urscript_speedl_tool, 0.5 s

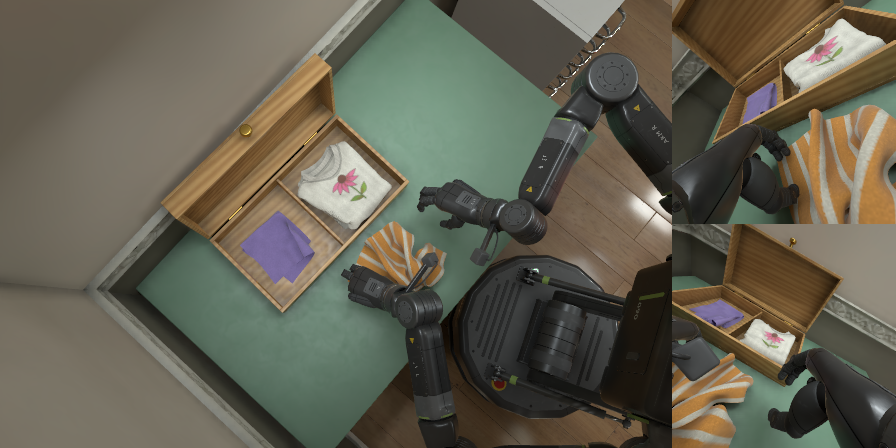R 216 1223 211, -24 97 -7, -74 -14 65, 42, tips 15 18 124, 23 75 125, 6 75 125, -10 40 66, -22 39 60. L 74 1320 71, -2 100 1, 89 2 -46, 41, tips 14 -19 124, 24 -75 125, 7 -75 125, -10 -41 66, -21 -39 60. Base. Camera 2115, 0 99 15, 100 0 0

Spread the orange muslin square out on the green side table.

speedl(in_tool([0.000, 0.000, 0.000, 0.00, 0.00, 0.00]), a=5) # right
rq_move(143) # right
set_thumb([0.000, 0.000, 0.000]) # right
set_index([0.000, 0.000, 0.000]) # right
set_middle([0.000, 0.000, 0.000]) # right
set_ring([0.000, 0.000, 0.000]) # right
set_little([0.000, 0.000, 0.000]) # right
speedl(in_tool([0.000, 0.000, 0.000, 0.00, 0.00, 0.00]), a=5) # left
rq_move(178) # left
set_thumb([0.000, -0.012, 0.001]) # left
set_index([0.000, 0.015, 0.000]) # left
set_middle([0.000, 0.016, 0.000]) # left
set_ring([0.000, 0.000, 0.000]) # left
set_little([0.000, 0.000, 0.000]) # left
set_base([0.000, 0.000, 0.000])
